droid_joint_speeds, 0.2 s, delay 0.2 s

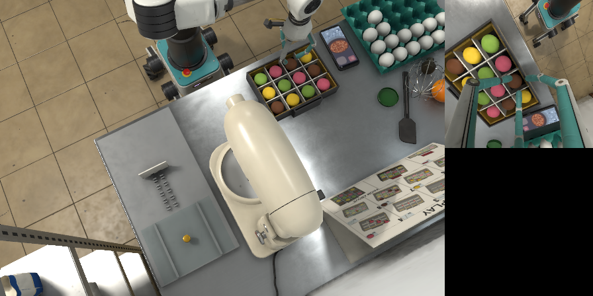R joints 120 -1 -102 95 114 -77 -28, 495 188 66, 0 0 -100, -48 88 0, 36, tips 0 -24 199, 21 12 199, -22 13 200. Torso joints 287. Base. Camera 966 -275 1189, -26 11 -96, 48 87 -3

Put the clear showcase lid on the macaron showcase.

[0.05, 0.52, 0.00, 0.40, -0.03, -0.03, -0.23, 0.82, 0.000, 0.002, -0.001, 0.000, 0.000, 0.000, 0.006, -0.003, 0.000, 0.004, 0.000, 0.000, 0.00]
